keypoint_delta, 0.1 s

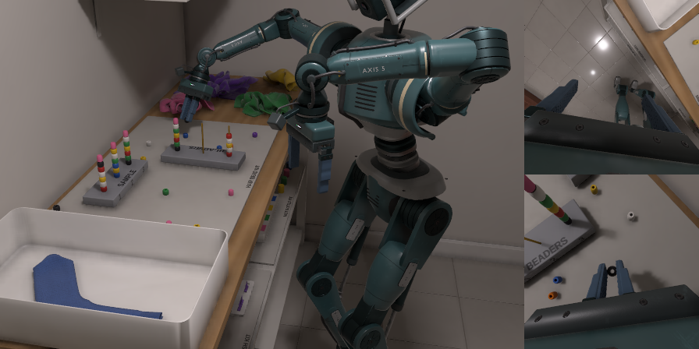R -247 715 1810, -31 86 -40, -80 -1 60, 17. L 95 528 1034, 0 100 0, -41 0 91, 110. Base. Camera 805, 0 46 89, 100 -1 0

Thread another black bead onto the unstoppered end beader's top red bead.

R529480467507500500520500484 L500500500
